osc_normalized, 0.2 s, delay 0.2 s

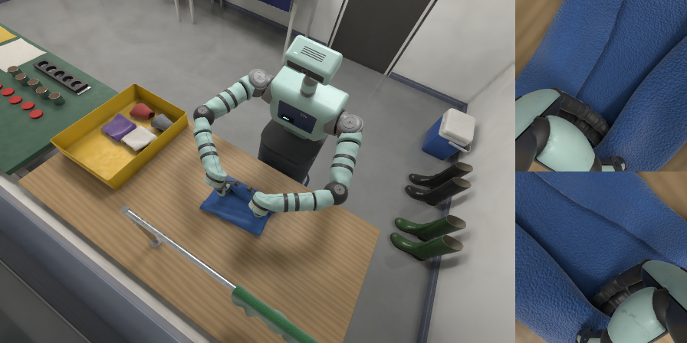R 506 -101 841, -79 1 -62, 62 -1 -79, 23, tips 13 22 104, 18 58 106, 3 58 106. L 498 79 841, -79 1 -61, -61 0 79, 22, tips 13 -22 104, 18 -57 105, 4 -57 105. Base. Camera 928 199 1832, -49 -20 -85, -53 84 10

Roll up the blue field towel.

[0.039, -0.004, 0.028, -0.002, -0.076, 0.000, 0.18, 0.000, -0.015, 0.000, 0.000, 0.008, 0.001, 0.000, 0.013, 0.000, 0.041, 0.000, 0.031, 0.000, -0.083, 0.000, 0.18, 0.000, 0.006, 0.000, 0.000, -0.013, 0.000, 0.000, -0.007, 0.000, 0.000, 0.000, 0.000]
